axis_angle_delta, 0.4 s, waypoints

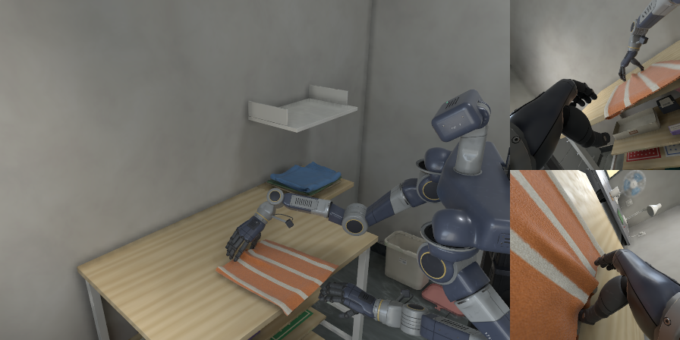R 712 -120 822, 36 4 -93, 30 94 16, 95, tips 14 -7 122, 21 101 126, 4 106 125, -12 107 122, -28 105 102. L 346 116 861, 72 -18 -67, -65 16 -74, 70, tips 15 -5 124, 21 -89 126, 4 -90 125, -13 -89 122, -28 -91 109. Base. Camera 241 1145 1735, 29 -87 -39, -95 -30 -3

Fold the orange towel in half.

right position: -1.2 -1.4 -0.3; rotation: 0.99 0.09 -0.14 0.5; gripper: 9.6; thumb: 0.3 -0.1 0.1; index: 0.0 0.4 -0.1; middle: 0.0 0.0 0.0; ring: 0.0 0.0 0.0; little: 0.0 0.0 0.0
left position: 0.0 0.0 0.0; gripper: 6.9; thumb: 0.0 0.0 0.1; index: 0.0 0.0 0.0; middle: 0.0 0.0 0.0; ring: 0.0 0.0 0.0; little: 0.0 0.0 0.0
base: 0.0 0.0 0.0
